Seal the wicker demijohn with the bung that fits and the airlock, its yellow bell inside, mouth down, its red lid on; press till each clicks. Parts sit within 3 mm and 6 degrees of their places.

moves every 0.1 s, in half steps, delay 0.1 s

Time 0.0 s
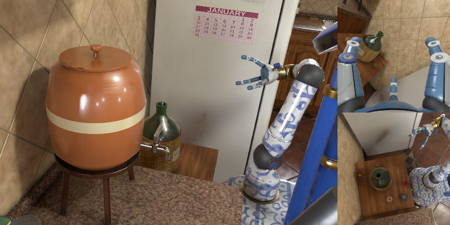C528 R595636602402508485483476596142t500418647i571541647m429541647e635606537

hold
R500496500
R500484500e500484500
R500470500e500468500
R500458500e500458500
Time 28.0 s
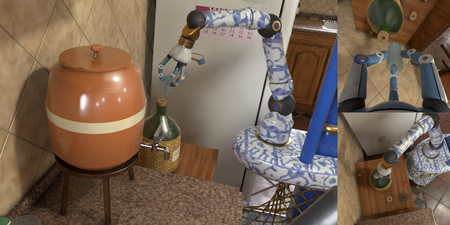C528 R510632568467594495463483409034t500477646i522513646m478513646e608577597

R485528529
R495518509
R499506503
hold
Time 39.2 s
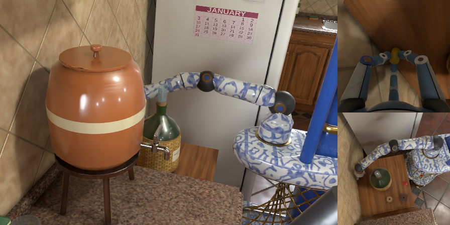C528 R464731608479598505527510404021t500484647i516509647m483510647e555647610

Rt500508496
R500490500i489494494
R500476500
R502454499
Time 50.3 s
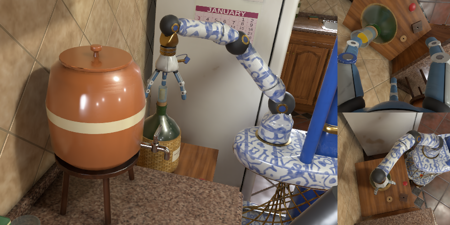C528 R507637554500600500505500400142t500418646i571541646m429541647e577595590

R500494500
hold
hold
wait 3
R502484499t500506500i495497500m505497500
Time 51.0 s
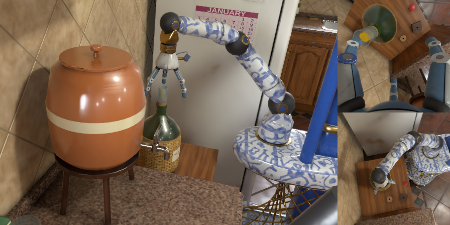C528 R507636553500600500505500400142t500418646i571541646m429541647e577595589

R509468500498500501500t500512500i490494500m510494500
R536462501497506503500t500512500i490494500m510494500
R563464502499512507500t500509500i490494500m510495500
R587480502498518510500t500506500i490494500m510495500
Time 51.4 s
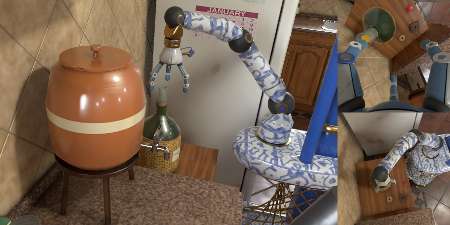C528 R512630554498600499502499400125t500430647i561535647m439535647e580592589

R598506499495522509500t500505500i490494500m510495500
R600534498494524507500t500505500i490494500m509494500
R590554494494524505500t500506500i490494500m509494500
R574572493495526502500t500507500i490494500m510494500
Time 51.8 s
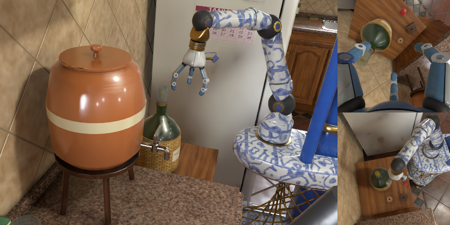C528 R532633553490599497486496401103t500437647i549528647m450529647e606577593

R560584492495526502500t500508500i490494500m510494500
R547592492496524500500t500509500i490494500m510494500
R538596491496522500500t500509500i496498500m504498500
R527598492496522500500t500509500i496498500m505497500
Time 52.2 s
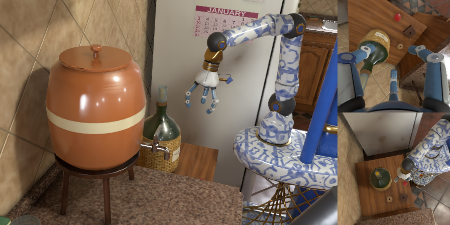C528 R544651551488599496468492406078t500447647i538521647m461522647e625572582

R524598489497522499500t500509500
R519600489497520497500t500501500i497499500
R519602489497518497500t500504499i492495498m508496498e440512543
R519600489497518497500t500504500i499499500m501500500e432516538
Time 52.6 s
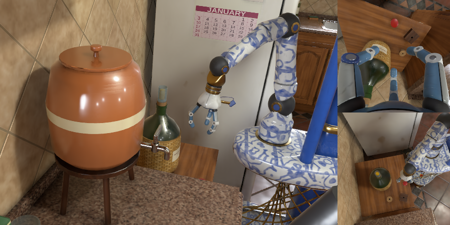C528 R549673549488599496454491412069t500455647i535520647m465520647e621573585

R517600490497518499500t500504499i497498499m503498499
R516602491498518496500t500507499i495497499m505497499
R514602492499518494500t500502500i502502500m498501500
R512602492501516493500
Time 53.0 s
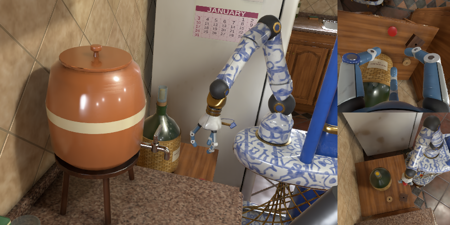C528 R553695547491599496442491419057t500461646i530517646m470517646e605577591

R512600492503514492500i505503501
R510598493505512491500
R506588495505510491500
R505566496504508494500
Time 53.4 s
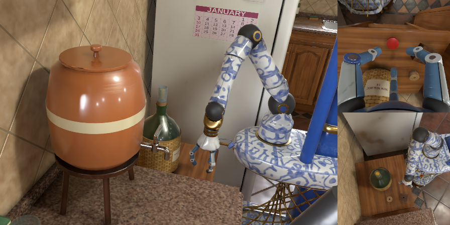C528 R556717545498600499434497425063t500460646i534520646m466520646e587587586

R504540498503506497500
R502520499
R500508500e492508502
hold
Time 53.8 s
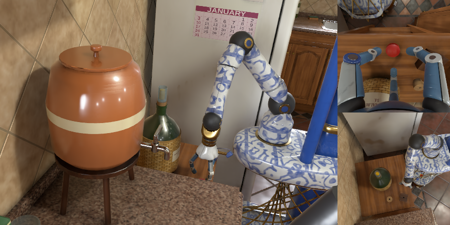C528 R556725545500600500431500427064t500460646i534520646m466520646e579593581

hold
hold
R498514501
R497528503
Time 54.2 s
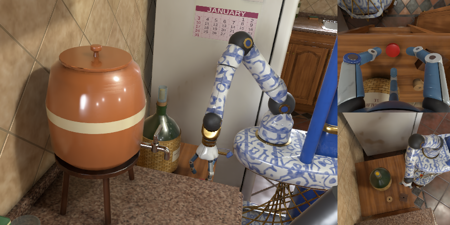C528 R556725545500600500431500427064t500460646i534520646m466520646e579593582

R496540502
R496546502
R498542501
R499530503
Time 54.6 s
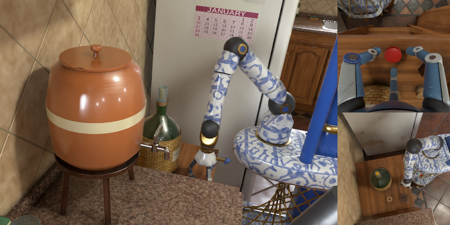C528 R556734545500600500431500427064t500460646i534520646m466520646e574598578

R501516502
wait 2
Rt500502500i498499500m502499500
Rt500505500i496498500m504498500
hold
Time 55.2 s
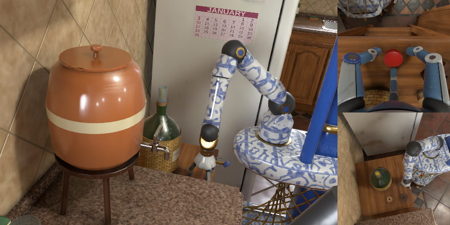C528 R556737545500600500431500427063t500460646i534520646m466520646e572601576

Rt500505500i496498500m504498500
Rt500505500i496498500m504498500
Ri496498500m504498500
Rt500505500i496498500m504498500
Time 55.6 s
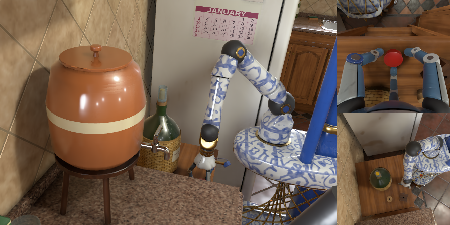C528 R556737545500600500431500427053t500466646i530518646m470517646e572601576

Rt500505500i496498500m504498500
Ri496498500m503498500
Rt500505500i497498500m503498500
Rt500499500i497497500m499500500
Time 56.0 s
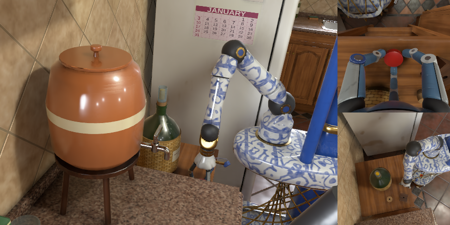C528 R556737545500600500431500427044t500471647i525515646m474515646e572601576

Ri499499500
Rt500504498i496497498m505497498
Rt500509497i491495496m511493496
R500498500t500513496i487493495m515491495
R500484500m513492495
R498464501
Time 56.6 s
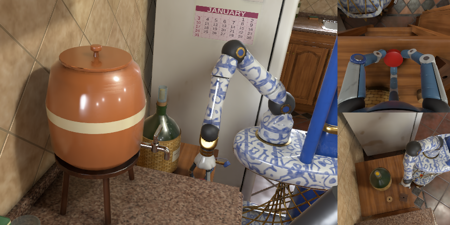C528 R556737545500600500431500427039t500472646i523514646m476514646e572600576

R499438503498502501500
R497418503499504503500
R494404505498510505500
R490396507496514506500
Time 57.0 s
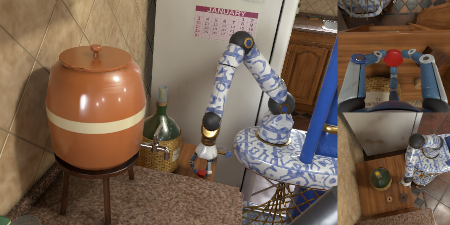C528 R555722546498600500430498429039t500472646i523514646m476515646e580593582

R488392508494516507500
R484392509495518509500
R483392510494518507500
R483392510495518504500
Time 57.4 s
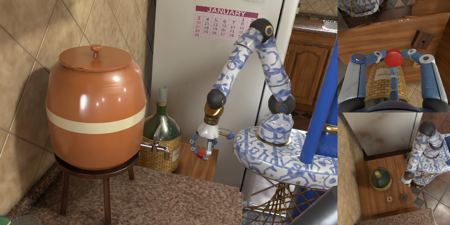C528 R552700548491600497422491439039t500472646i523514646m476515646e598581588

R481394511497518503500
R478394510496518502500
R476392511496518500500
R475392513497518499500
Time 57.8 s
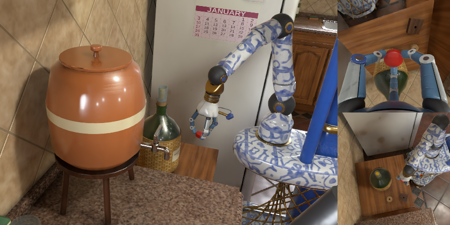C528 R548677550488599495414487450039t500472646i523514646m476515646e616574586

R475394513499518498500i489492495m512491495
R474394514499518498500
R472394515497520499500
R469396519497520499500
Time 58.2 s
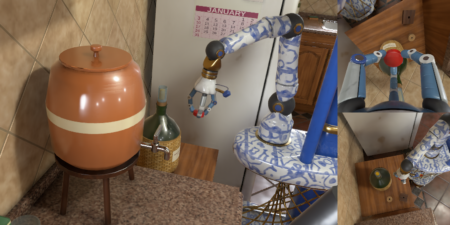C528 R542654553488599496408487462039t500472646i523513646m475514646e624573583

R460400523499520498500
R450408530500522496500
R436420538499524494500e416520547
R423434544500524491500e397532549
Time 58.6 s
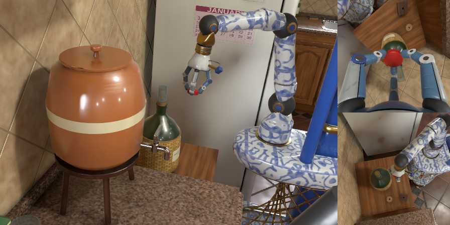C528 R533634558489599497403489477039t500472646i523513646m475514646e619573586

R411454552500524491500
R406476554502522490500
R408496553502520490500
R417514549502518490500
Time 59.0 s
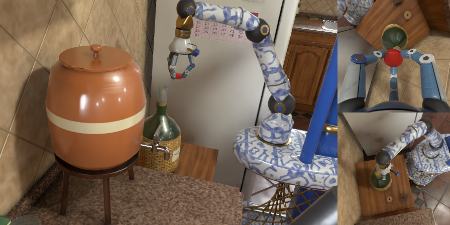C528 R516625569496600498400496493039t500472646i523513646m475514646e596582594

R444528532504512494500
R470532516504506498500
R490518507m512490494
R495506504
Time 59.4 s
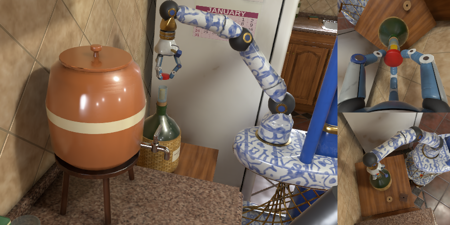C528 R506630575500600500400500500039t500472646i523513646m475514646e581592593

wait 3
R500500500
hold
hold
R501512497501500497500
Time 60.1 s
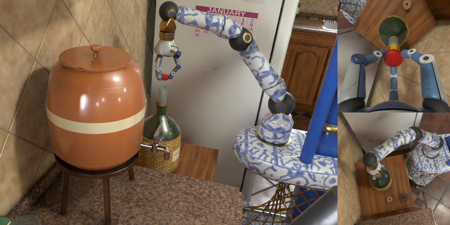C528 R505630575500600500400500500039t500472646i523513646m475514646e581592593

R502522495
R500528496501500497500
R501526497502500499500
R499522498
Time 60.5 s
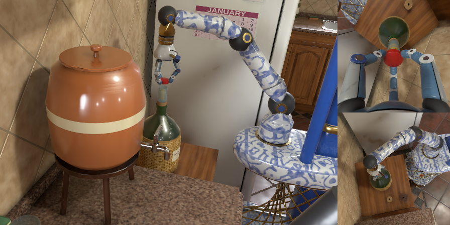C528 R506635574502600501400502500039t500472646i523513646m475514646e581592594

R501516497
R500514500
R500512500
R500516500
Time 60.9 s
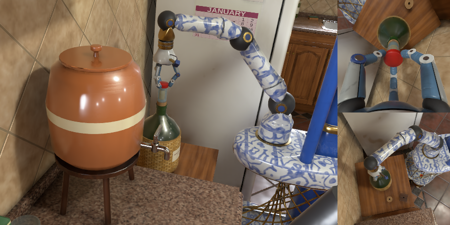C528 R505639574501600501400501500039t500472646i523513646m475514646e582592594

R500516500
R500510500
R500504500
hold
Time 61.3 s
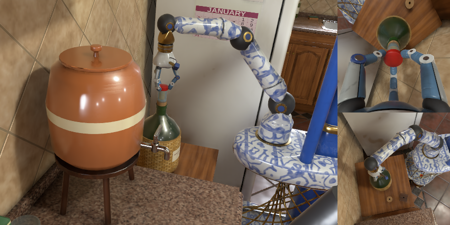C528 R505641574501600501400501500039t500472646i523513646m475514646e582591595

hold
R500504500t500513495i487491494m514489494
R500508500t500514495i486491494m515488493
R500510500t500515495
R500514500m516488493
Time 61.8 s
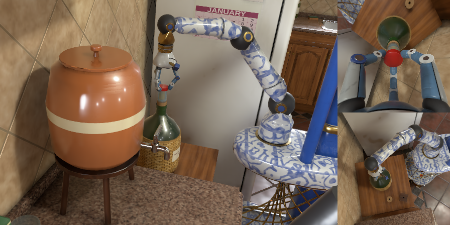C528 R506642574501600501400501500039t500472646i522513645m475513646e582591595

R500514500t500514495
hold
R499504498
R500496500
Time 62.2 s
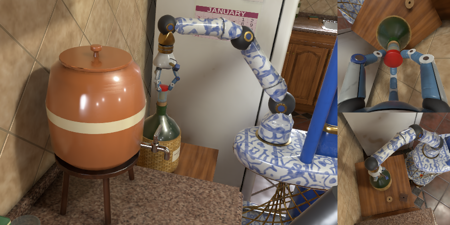C528 R506642574501600501400501500039t500472646i522513645m475513646e582591595

R500494500
R500494500
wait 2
Rt500508497i493495497m508494496
Rt500501500i499500500m501500500
Rt500499500i501501500m499500500
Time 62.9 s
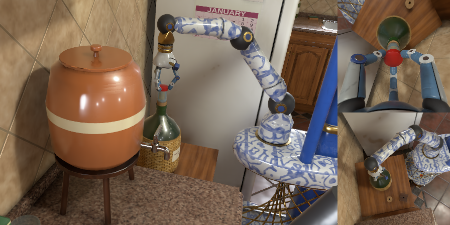C528 R505642574501600501400501500040t500471646i523513646m475514646e582591595

R500498500t500499500i501501500m499501500
Rt500498500i502501500m498501500
Rt500498500i502501500
Rt500491500i508505500m493504500
Rt500487500i513507500m489507500
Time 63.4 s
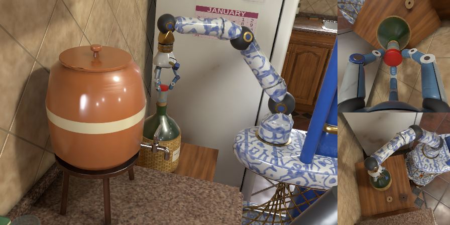C528 R505641574501600501400501500046t500468647i525515646m472515647e582591595

Rt500483500i517509500m485509500
Rt500485500i516509500m486509500
hold
hold
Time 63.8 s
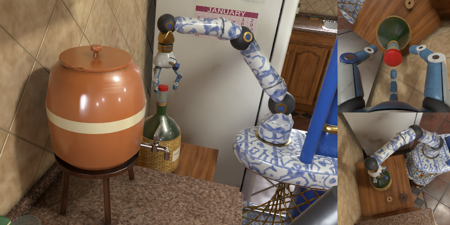C528 R505641574501600501400501500084t500450647i543524647m457525647e582591595

hold
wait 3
R500494500
R500482500
R503462501
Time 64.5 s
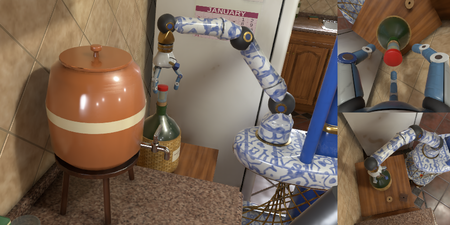C528 R505641574501600501400501500090t500447647i546527646m454527647e582591595

R507440501
R522432501499500507500
R550438504499500516500e576448516
R576448507497500523500
